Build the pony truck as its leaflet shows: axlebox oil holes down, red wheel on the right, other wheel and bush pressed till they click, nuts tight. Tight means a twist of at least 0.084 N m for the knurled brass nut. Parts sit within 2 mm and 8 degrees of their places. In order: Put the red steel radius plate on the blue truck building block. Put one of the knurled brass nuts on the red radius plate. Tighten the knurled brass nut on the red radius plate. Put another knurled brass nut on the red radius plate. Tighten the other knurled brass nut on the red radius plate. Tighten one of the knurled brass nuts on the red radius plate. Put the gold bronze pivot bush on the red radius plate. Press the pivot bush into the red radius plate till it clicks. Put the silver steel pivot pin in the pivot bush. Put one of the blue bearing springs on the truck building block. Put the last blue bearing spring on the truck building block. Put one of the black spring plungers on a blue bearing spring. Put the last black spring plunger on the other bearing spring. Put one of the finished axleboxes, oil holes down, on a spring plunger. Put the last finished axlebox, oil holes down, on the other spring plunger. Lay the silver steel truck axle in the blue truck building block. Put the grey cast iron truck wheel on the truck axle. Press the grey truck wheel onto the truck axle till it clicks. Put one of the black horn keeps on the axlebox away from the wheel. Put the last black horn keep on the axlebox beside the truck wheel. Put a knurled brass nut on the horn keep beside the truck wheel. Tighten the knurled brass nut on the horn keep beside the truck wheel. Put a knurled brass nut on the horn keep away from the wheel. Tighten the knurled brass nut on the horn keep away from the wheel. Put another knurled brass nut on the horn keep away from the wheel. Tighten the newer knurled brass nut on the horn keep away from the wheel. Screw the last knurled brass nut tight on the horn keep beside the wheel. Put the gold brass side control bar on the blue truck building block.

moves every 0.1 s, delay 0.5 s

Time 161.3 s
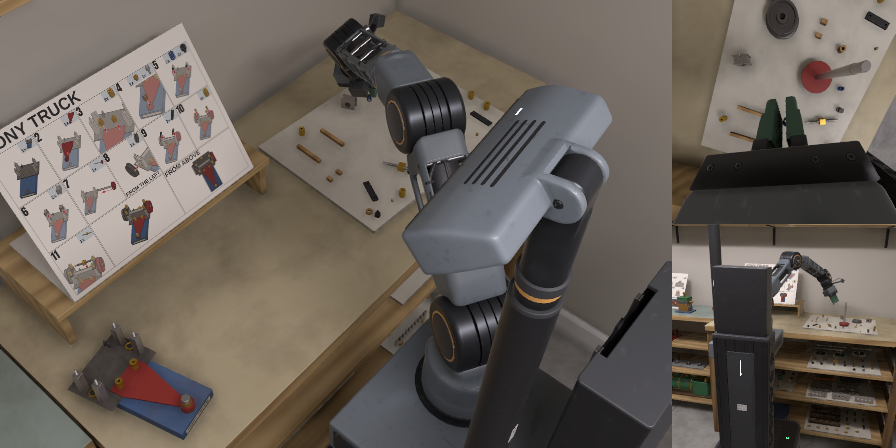C549 R518756561524587543596484478009e533688465

R461501446488474491500
R461502447487474491500
R461502447488473492500
R461503447488473493500
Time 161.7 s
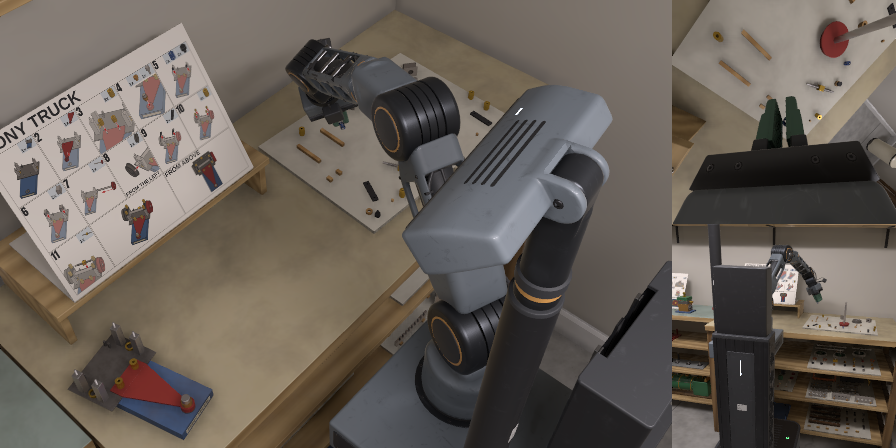C549 R502756539524590536593468518009e528679453

R460503446488473493500
R460503446489472494500
R460503446489472495500
R460503446490472495500
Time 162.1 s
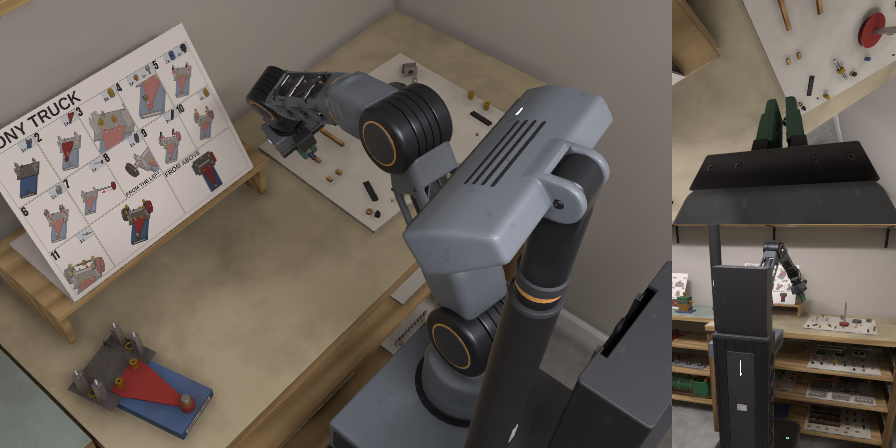C549 R486756517524592530574463556009e524675443

R459504447490472496500
R459505446490471496500
R460505446491471497500
R459505446491471498500
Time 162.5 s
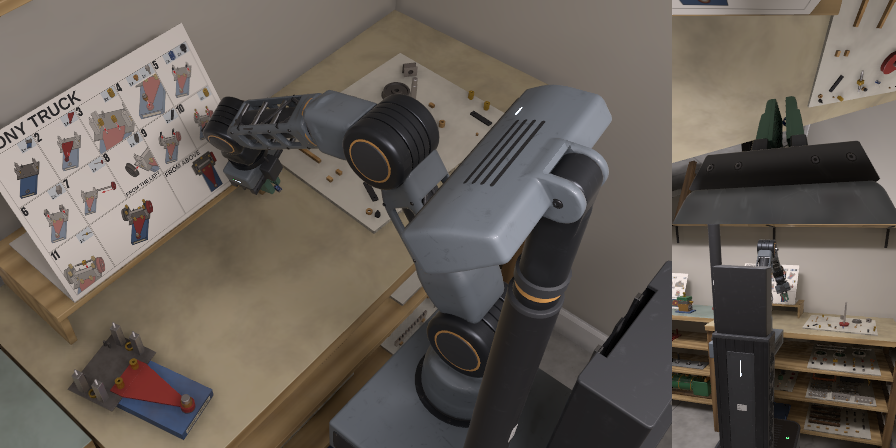C549 R469757494522594525542468585009e519673435

R459505446492471498500
R459506447492471498500
R459506446493471499500
R459506446493470500500
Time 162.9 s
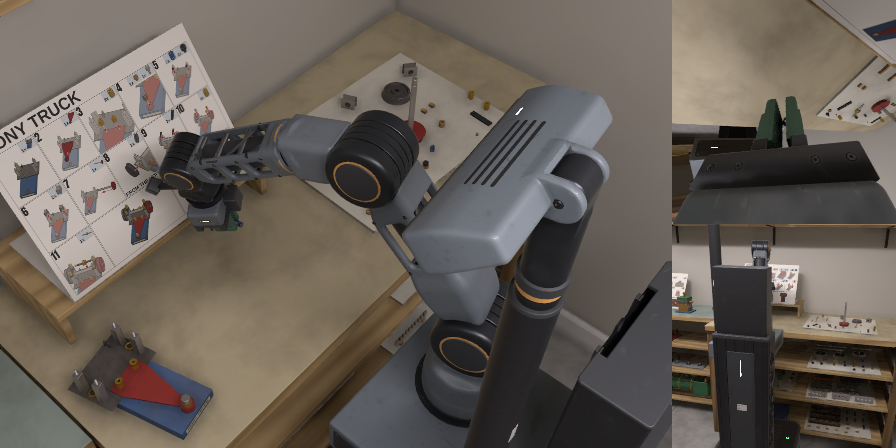C549 R452759472519596520502479598009e513674429

R459507446494470500500
R459508446494471500500
R459509447495471500500
R460510448496474501500
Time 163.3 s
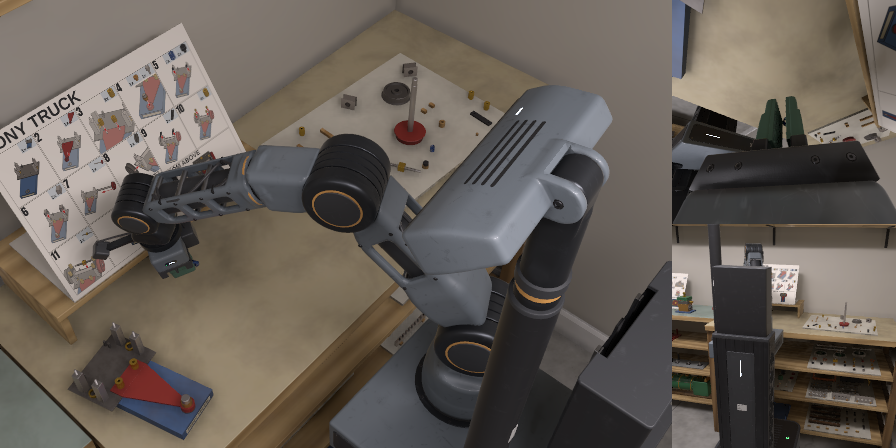C549 R435760449514598516461491591009e504678422

R461511449497479501500
R465513453498487501500
R470515460499493501500
R478519472
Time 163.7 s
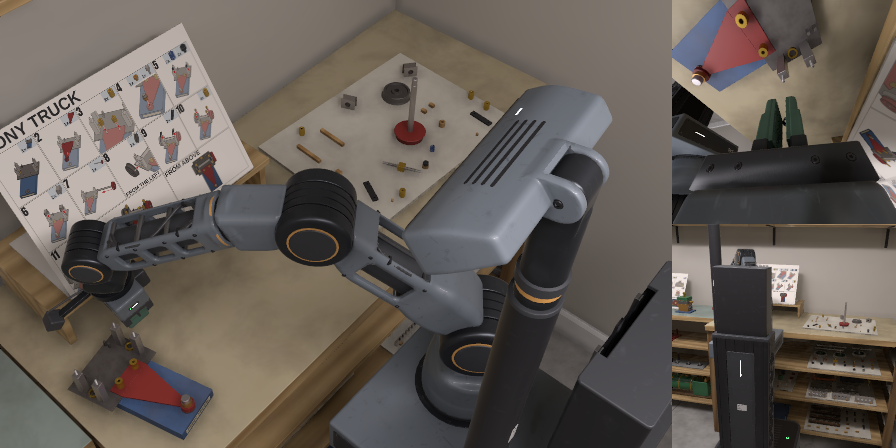C549 R418763427509599513426498567009e495686414

R486522482
R493525492
R497525497
R499521499
